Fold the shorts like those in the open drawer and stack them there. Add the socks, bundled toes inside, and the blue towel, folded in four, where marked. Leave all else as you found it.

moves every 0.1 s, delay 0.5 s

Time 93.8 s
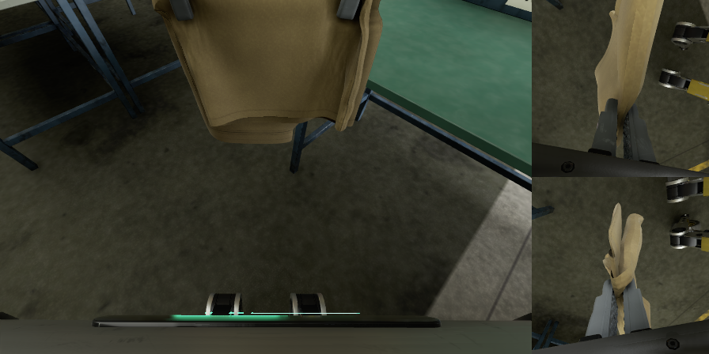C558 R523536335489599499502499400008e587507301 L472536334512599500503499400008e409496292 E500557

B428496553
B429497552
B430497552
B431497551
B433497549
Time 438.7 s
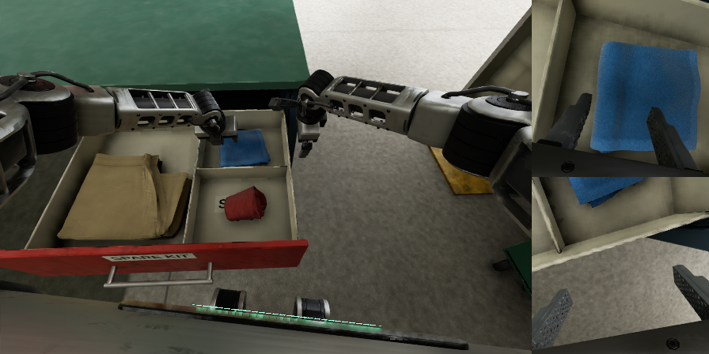C558 R523630368498596529495471595110e568554300 L464642375502592539600495505061e423554306 E506557

R510476492497500500500 L493468495496500502500
R513472489496500500500 L490462492495500502509
R515471487495500500500 L488460491494500502500
R516472486495500500500 L487462490494500502506
R517474486496500500500 L486466489494500501500
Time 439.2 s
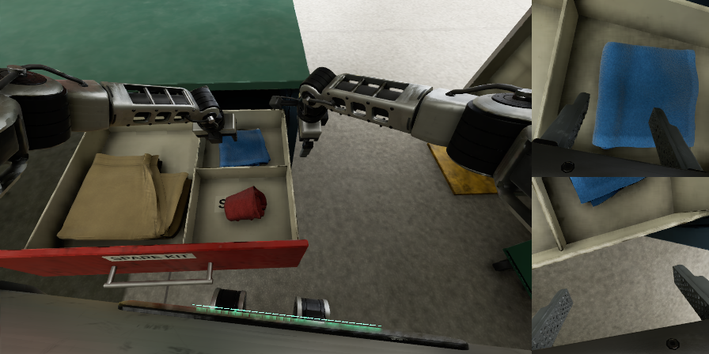C558 R523627368498596528495472596110e569553300 L463638374502592538600496505076e422552306 E506557

R518475485496500500500 L485469488494500501503
R519476484496500499500 L483470487495499501500
R520477482497500499500 L482471486496500500500
R521477481497500500500 L480472485496500500500
R522478480497500500500e524485487 L479473484496500500505
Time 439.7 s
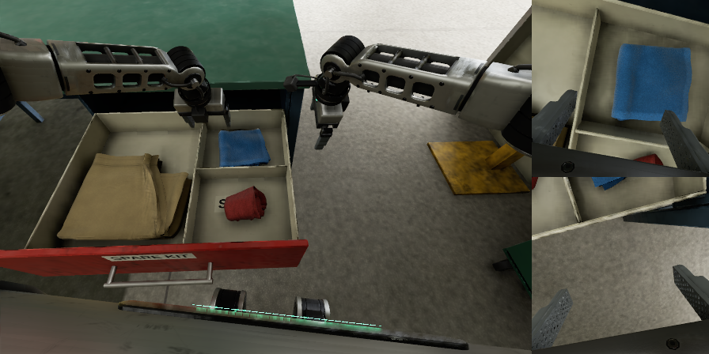C558 R531612361498598521495479598110e580545299 L457618369499596529600499505091e412539305 E506557

R523478479497500500500 L477474482496500500500
R524479478497500500500 L475475481496500500503
R524480477497500500500 L473476479496500500500
R525480475496500500500 L472477478496500500503
R526481474496500500500 L470478477496500500500
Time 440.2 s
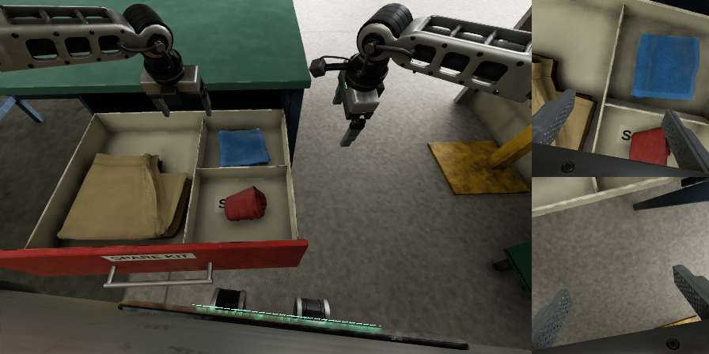C558 R543599352499599515495485599110e594538294 L447601361499598521600500505099e401530300 E506557

R527482473497500499500 L469479476496500500500
R528483472497500499500 L467481474496500500500
R529484472497500500500 L466483473496500500504
R526486474497500500500 L469486476496500500500
R522489477 L474489480497500500500
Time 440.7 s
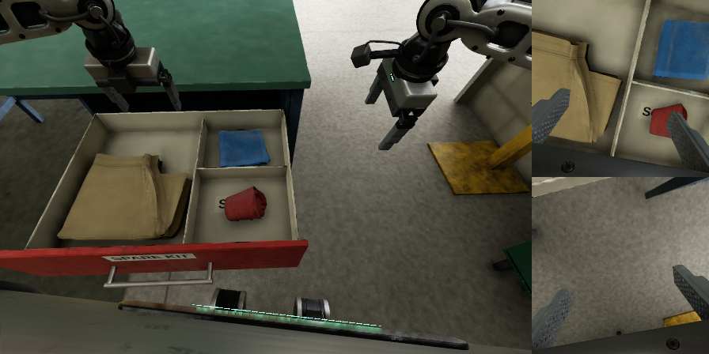C558 R557587339499600510495490599110e608532285 L433588349499599514600500505105e389525288 E506557

R517493483498500500500 L480494484
R513495487 L485496488498499500500
R507497494 L492497494
L498499499
hold
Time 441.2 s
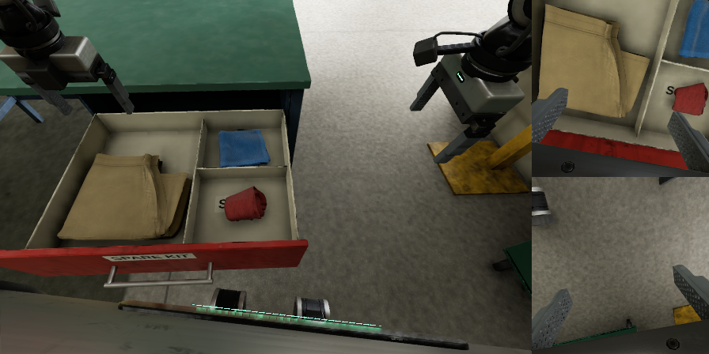C558 R572578325500600505495495600110e620528270 L416578335500600507600500505109e378524272 E506557

hold
hold
hold
hold
hold
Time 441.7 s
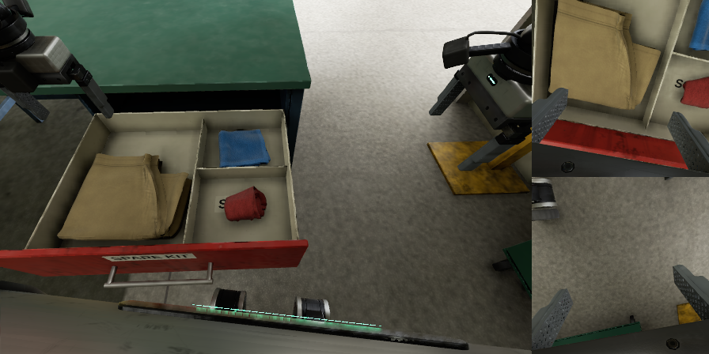C558 R577576320500600504495496600110e623527263 L410577331500600505600500506109e375524265 E506557

hold
hold
hold
hold
hold
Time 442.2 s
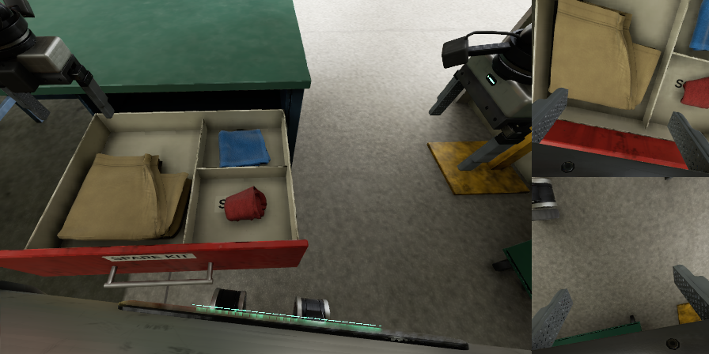C558 R577577320500600504495496600110e623527263 L410577331500600505600500506109e375524265 E506557

hold
hold
hold
hold
hold
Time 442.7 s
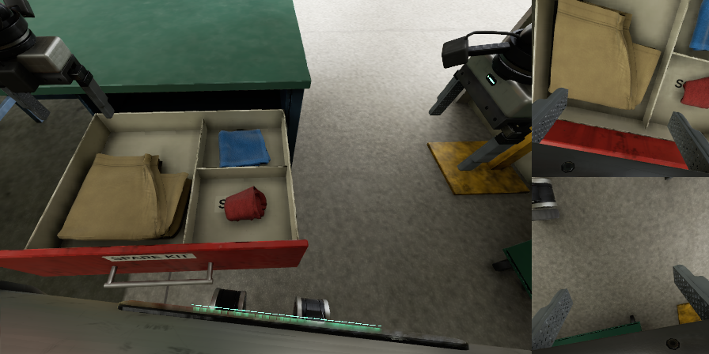C558 R577577320500600504495496600110e623527263 L411577331500600505600500506109e375524265 E506557

done
